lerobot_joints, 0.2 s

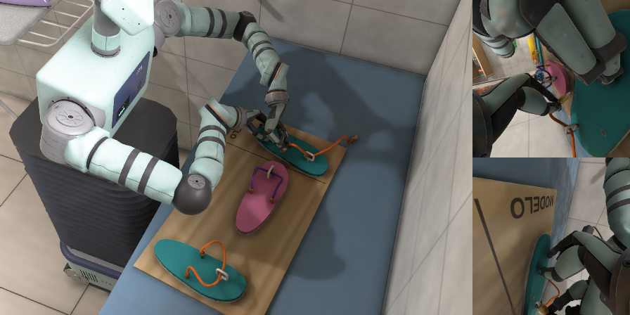R joints 90 22 -83 110 36 -75 39, 477 142 831, 77 -1 -64, 1 100 0, 12, tips 12 21 104, 13 55 105, 6 36 61. L joints 52 58 -38 116 89 -45 -57, 542 89 864, 72 -27 -64, 31 95 -6, 0, tips 13 -33 105, 14 -46 106, 6 -38 53. Torso joints 152. Base. Camera 683 -774 1874, -20 60 -78, 94 35 3
{"right_j1.pos": 89.7, "right_j2.pos": 22.4, "right_j3.pos": -83.4, "right_j4.pos": 109.7, "right_j5.pos": 35.6, "right_j6.pos": -75.2, "right_j7.pos": 39.2, "right_grip.pos": 15, "right_thumb_x.pos": 11.9, "right_thumb_y.pos": 20.9, "right_thumb_z.pos": 103.7, "right_index_x.pos": 12.6, "right_index_y.pos": 55.3, "right_index_z.pos": 104.6, "right_middle_x.pos": 5.7, "right_middle_y.pos": 36.3, "right_middle_z.pos": 61.0, "left_j1.pos": 51.9, "left_j2.pos": 58.4, "left_j3.pos": -38.4, "left_j4.pos": 116.5, "left_j5.pos": 88.7, "left_j6.pos": -45.1, "left_j7.pos": -57.4, "left_grip.pos": 0, "left_thumb_x.pos": 13.3, "left_thumb_y.pos": -33.0, "left_thumb_z.pos": 105.1, "left_index_x.pos": 14.3, "left_index_y.pos": -46.1, "left_index_z.pos": 106.0, "left_middle_x.pos": 5.6, "left_middle_y.pos": -38.2, "left_middle_z.pos": 52.7, "t1.pos": 152.3, "forward.pos": 0.0, "left.pos": 0.0, "turn_left.pos": 0.0}

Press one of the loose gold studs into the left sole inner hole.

{"right_j1.pos": 89.6, "right_j2.pos": 22.3, "right_j3.pos": -83.5, "right_j4.pos": 109.4, "right_j5.pos": 35.7, "right_j6.pos": -74.9, "right_j7.pos": 39.1, "right_grip.pos": 18, "right_thumb_x.pos": 13.0, "right_thumb_y.pos": 20.0, "right_thumb_z.pos": 104.0, "right_index_x.pos": 12.3, "right_index_y.pos": 57.7, "right_index_z.pos": 105.1, "right_middle_x.pos": 5.7, "right_middle_y.pos": 36.5, "right_middle_z.pos": 60.4, "left_j1.pos": 49.3, "left_j2.pos": 57.9, "left_j3.pos": -36.9, "left_j4.pos": 114.6, "left_j5.pos": 95.6, "left_j6.pos": -41.7, "left_j7.pos": -75.2, "left_grip.pos": 0, "left_thumb_x.pos": 13.8, "left_thumb_y.pos": -45.7, "left_thumb_z.pos": 100.5, "left_index_x.pos": 15.9, "left_index_y.pos": -33.4, "left_index_z.pos": 101.1, "left_middle_x.pos": 5.6, "left_middle_y.pos": -38.2, "left_middle_z.pos": 52.6, "t1.pos": 152.0, "forward.pos": 0.0, "left.pos": 0.0, "turn_left.pos": 0.0}
